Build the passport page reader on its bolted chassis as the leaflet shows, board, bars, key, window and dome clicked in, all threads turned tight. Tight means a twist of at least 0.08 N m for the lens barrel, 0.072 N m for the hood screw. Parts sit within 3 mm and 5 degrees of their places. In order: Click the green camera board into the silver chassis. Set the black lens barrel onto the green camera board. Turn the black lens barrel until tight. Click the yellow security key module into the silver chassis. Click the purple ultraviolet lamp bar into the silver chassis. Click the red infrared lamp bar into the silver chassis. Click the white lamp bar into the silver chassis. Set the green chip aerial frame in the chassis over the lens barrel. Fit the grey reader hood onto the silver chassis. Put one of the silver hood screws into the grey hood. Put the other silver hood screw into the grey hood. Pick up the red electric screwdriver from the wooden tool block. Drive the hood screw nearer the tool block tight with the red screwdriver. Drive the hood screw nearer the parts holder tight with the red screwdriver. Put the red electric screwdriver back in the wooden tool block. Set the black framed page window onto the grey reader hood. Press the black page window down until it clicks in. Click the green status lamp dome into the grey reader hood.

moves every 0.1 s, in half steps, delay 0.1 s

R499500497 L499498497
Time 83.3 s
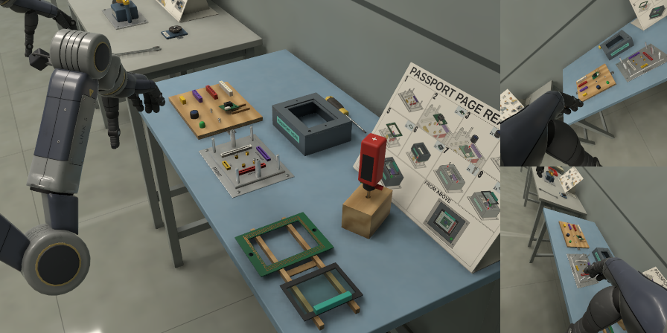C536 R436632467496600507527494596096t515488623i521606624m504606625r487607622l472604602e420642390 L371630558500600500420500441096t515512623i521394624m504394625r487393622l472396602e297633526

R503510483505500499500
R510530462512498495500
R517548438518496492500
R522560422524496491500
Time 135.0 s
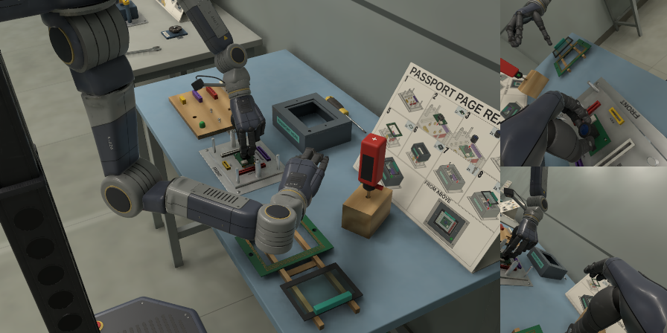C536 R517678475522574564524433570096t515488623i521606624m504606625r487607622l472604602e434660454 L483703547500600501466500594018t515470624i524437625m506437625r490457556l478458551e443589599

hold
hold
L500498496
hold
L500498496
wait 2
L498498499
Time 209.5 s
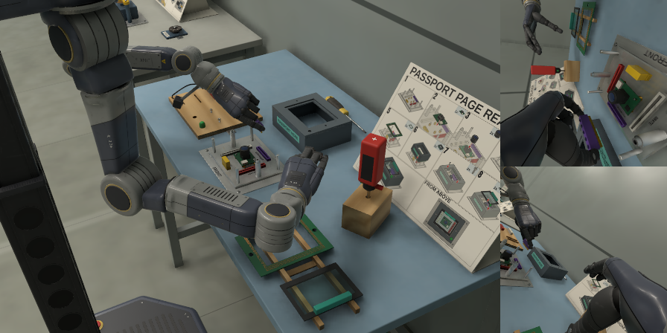C536 R517678476522574564524433570096t515488623i521606624m504606625r487607622l472604602e434659455 L493693555560575530455500589039t515490624i514417625m506455563r490458556l478458551e379654583

L505558487e510504490
L497534501e503500502
Le502498504
hold
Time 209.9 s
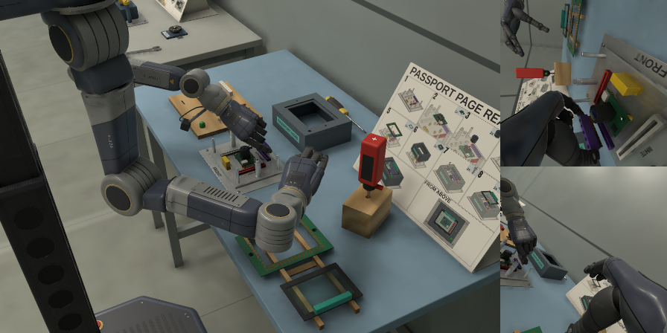C536 R517678476522574564524433570096t515488623i521606624m504606625r487607622l472604602e434659455 L495703552560574530455500590039t515490624i514417625m506455563r490458556l478458551e380655581

hold
hold
hold
L497500501
L498504499501498503500
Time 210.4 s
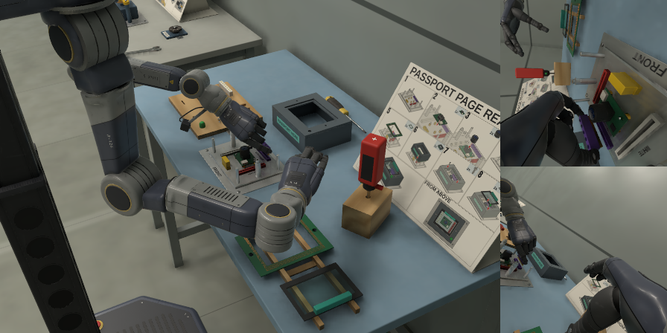C536 R517678476522574564524433570096t515488623i521606624m504606625r487607622l472604602e434659455 L495703552560574530456500590039t515490624i514417625m506455563r490458556l478458551e380655582

L498506499500498504500
L497506498500500504500
L497504501
L497504501
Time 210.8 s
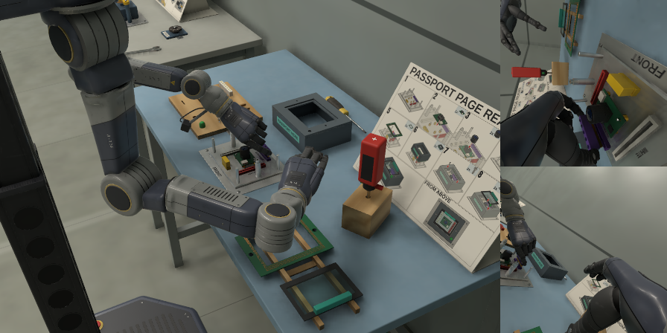C536 R517678476522574564524433570096t515488623i521606624m504606625r487607622l472604602e434659455 L495705552558576530455499589039t515490624i514417625m506455563r490458556l478458551e381655581

L497506501t501467494r500499500
L497506501
hold
hold
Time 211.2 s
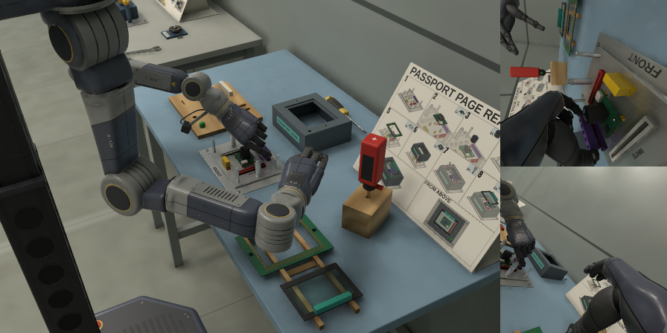C536 R517678476522574564524433570096t515488623i521606624m504606625r487607622l472604602e434659455 L494706552558576530455499589039t514490624i514418625m506455563r490457556l478458551e382655581

L498500499
hold
hold
hold
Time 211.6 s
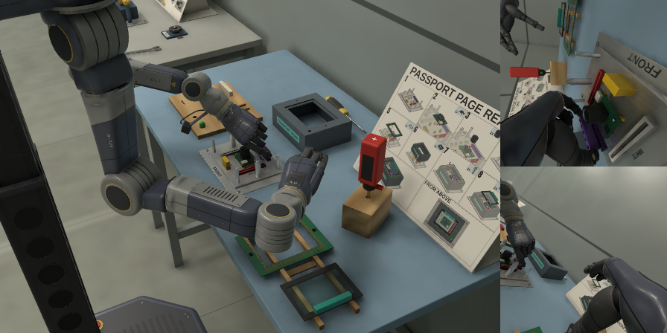C536 R517678476522574564524433570096t515488623i521606624m504606625r487607622l472604602e434659455 L495706552558576530455499589039t514490624i514418625m506455563r490457556l478458551e382655581

L497500501
L497504501
L497508501
L498510499
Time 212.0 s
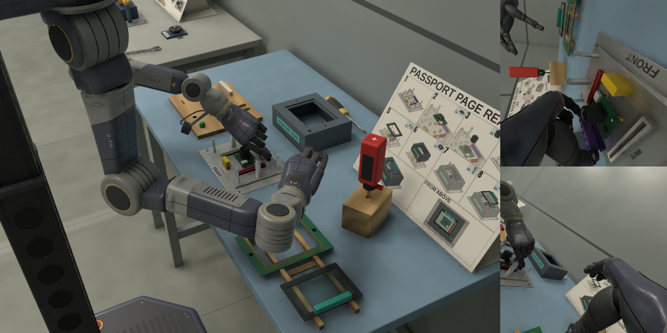C536 R516678476522574564524433570096t515488623i521606624m504606625r487607622l472604602e434659455 L494707552558576530455499589039t514490624i514418625m506455563r490457556l478458551e382655581

L498512499
L499516502
L499520502501500503500
L499524502
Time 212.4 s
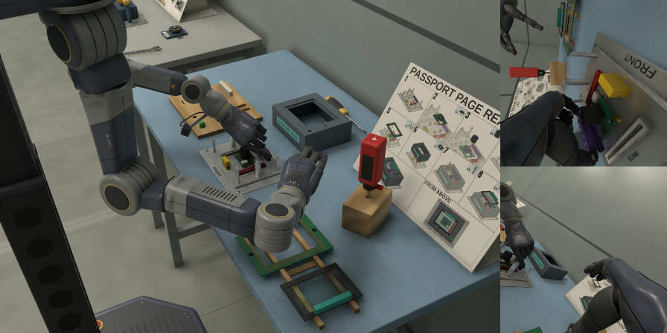C536 R516678476522574564524433570096t515488623i521606624m504606625r487607622l472604602e434659454 L494708552559575530455499589039t511490624i513418625m506455563r490457556l478458551e382655581

L499526502
hold
L502500501501502503500
hold
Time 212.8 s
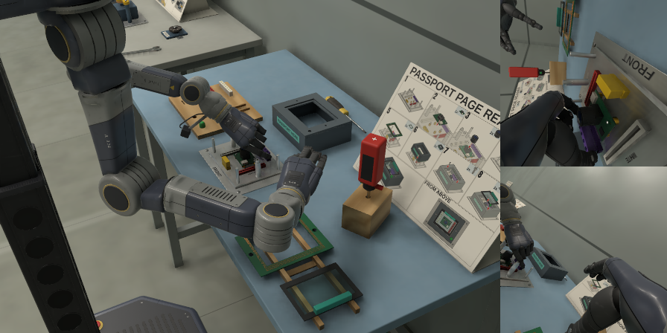C536 R516678476522574564524433570096t515488623i521606624m504606625r487607622l472604602e434659454 L494707552559575530454499589039t512491624i513418625m506455563r490457556l478458551e381655580

hold
hold
hold
hold
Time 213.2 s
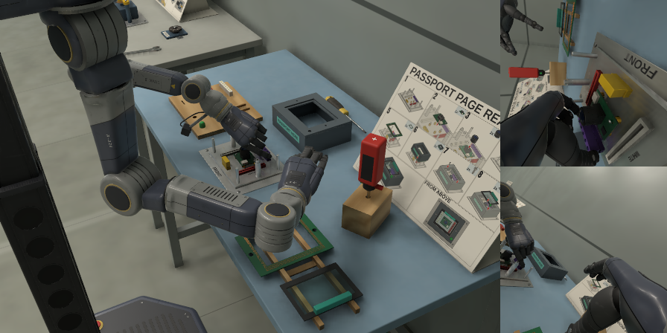C536 R516678476522574564524433570096t515488623i521606624m504606625r487607622l472604602e434659454 L494707552558575530455499589039t513491624i514419625m506455563r490457556l478458551e382655580

L499504502501500503500t501482498i502516498
Lt500499500i500500501
L500502500t500502500i500499500
Lt500502500i500498500
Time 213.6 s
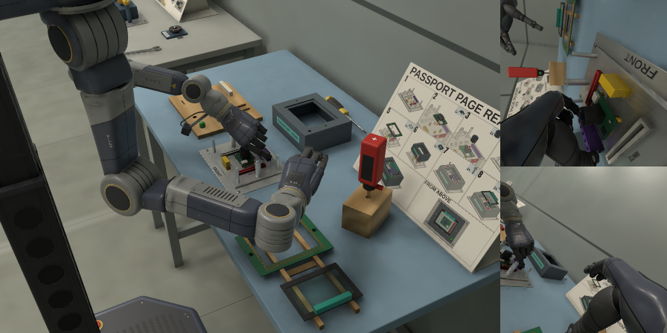C536 R517678476522574564524433570096t515488623i521606624m504606625r487607622l472604602e434659454 L494708552558576530455499589043t513493624i513417625m506455563r490457556l478458551e382655580

Lt500503500i500497500
L499498502t501505500i501493500m500501503r500501502l500501501
Lt501504500m500501506r500500504l501503503
Lt501500500i501497500m500500506r500501504l501502506
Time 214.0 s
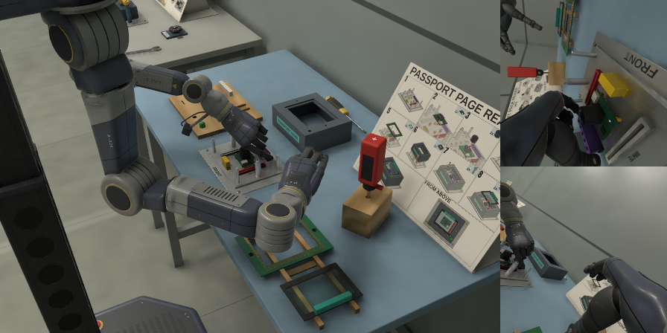C536 R517678476522574564524433570096t515488623i521606624m504606625r487607622l472604602e434659454 L495708552557576530455498589050t514498624i514411625m506456566r490458558l478459552e382655580

Lt501498500m500500506r500503504l500500504
Li501500500m500501505r500502504l500500503
Lm500501504r500501505
Lr500499503l500500502
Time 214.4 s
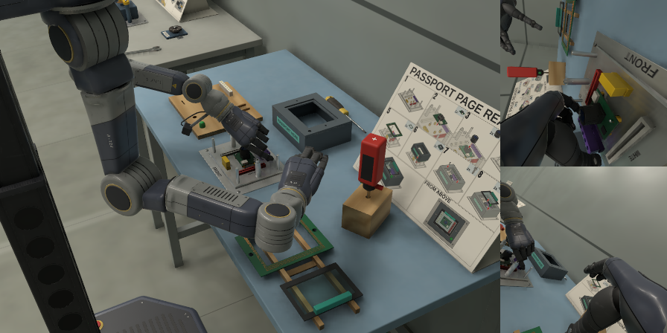C536 R517678476522574564524433570096t515488623i521606624m504606625r487607622l472604602e434659455 L495708552557576530455498589048t514496624i515410625m506456573r490460564l478460557e382655580

L496498500m500500501r500500502
L495500501l501500502
hold
hold
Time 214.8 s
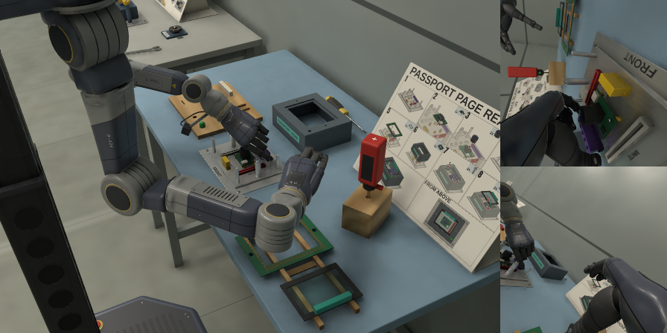C536 R517678476522574564524433570096t515488623i521606624m504606625r487607622l472604602e434659455 L494708552557576530455498589048t515496624i515410625m506456574r490460566l479461559e382655580

Ll500501501
hold
L497486501t501508500i500492500
L497466501
L493450508t500506500
L486438524499500502500e490490522
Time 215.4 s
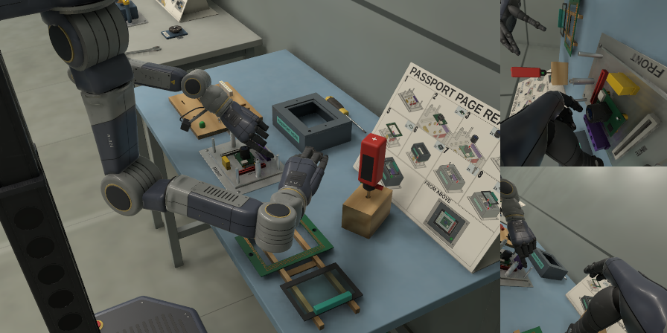C536 R517678476522574564524433570096t515488623i521606624m504606625r487607622l472604602e434659455 L494701553558576530455498589060t515504624i515402625m506456574r490460566l478461560e380656580

L476446549e481482545
L466470575498500503500
L457490591497500505500
L454496596497500505500
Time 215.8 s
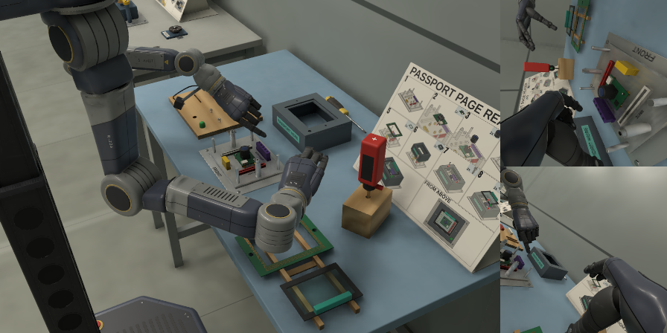C536 R517678476522574564524433570096t515488623i521606624m504606625r487607622l472604602e434659454 L487694567556578529455498589060t515504624i515402625m506456574r490460566l478461560e374650591

L454498596497500505500
L454498596497500505500
L457496595497500505500
L457496595497500505500
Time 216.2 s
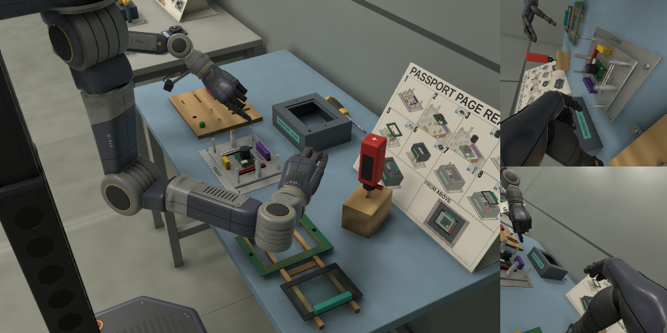C536 R516678476522574564524433570096t515488623i521606624m504606625r487607622l472604602e434659454 L477694588553580527455499589060t515504624i515402625m506456574r490460566l478461560e365641601

L457496595497500505500
L455496594495500504500
L455496594497500505500
L456496592497500505500
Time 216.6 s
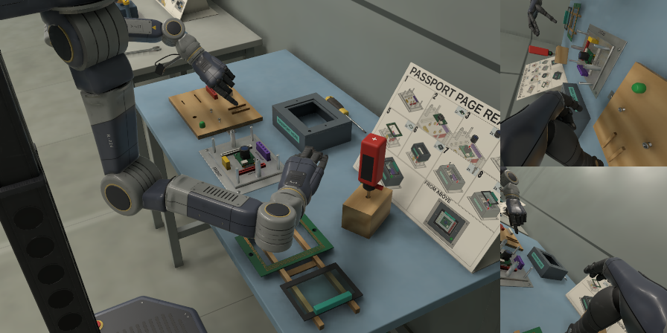C536 R516678476522574564524433570096t515488623i521606624m504606625r487607622l472604602e434659454 L468693608550583525455500590060t515504624i515402625m506456574r490460566l478461560e359636605

L458496593497500505500
L458498593497500505500
L456500592497500505500
L457506591497500505500
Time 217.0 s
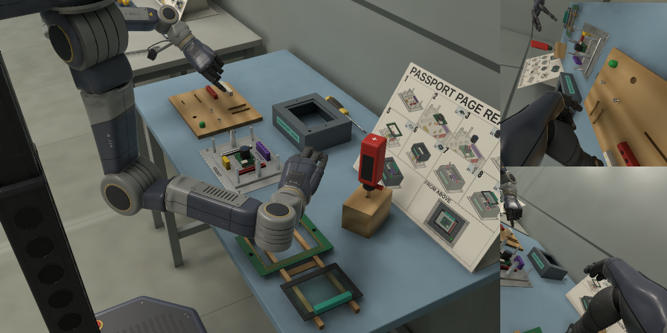C536 R516678476522574564524433570096t515488623i521606624m504606625r487607622l472604602e434659454 L458693629547585523456501590060t515504624i515402625m506456574r490460566l478461560e359632609

L466520571
L481538537501500503500
L491538511501500503500
L497518501
